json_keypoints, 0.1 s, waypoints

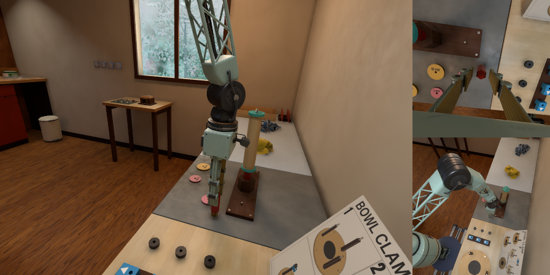R 561 -536 92, -1 1 -100, -100 1 1, 52. Base. Camera 0 -654 516, 90 26 -36, 30 -95 5
{"arm": {"points": [561.6, -536.7, 212.1, 596.8, -536.1, 91.8, 524.7, -535.2, 92.4]}, "base": [0.0, 0.0, 0.000]}

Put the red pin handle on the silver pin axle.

{"arm": {"points": [560.9, -536.1, 190.1, 596.8, -536.1, 70.1, 524.7, -535.2, 70.2]}, "base": [-0.5, 0.0, 0.000]}
